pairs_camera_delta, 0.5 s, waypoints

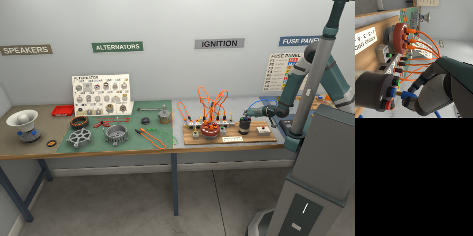R 441 -23 1521, -11 6 99, -99 -11 -10, 3, tips 16 34 124, 16 59 125, 6 45 62. Base. Camera 1895, -2 -81 -58

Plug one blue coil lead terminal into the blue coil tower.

position x=-1 y=+5 z=+3 rotation rx=+0.0 ry=-0.1 rz=-0.1 grip=-3 thumb thumb_x=+0 thumb_y=+15 thumb_z=-5 index index_x=+2 index_y=-15 index_z=-6 middle middle_x=+0 middle_y=+0 middle_z=+0 | base forward=+0 left=+0 turn_left=+0.0
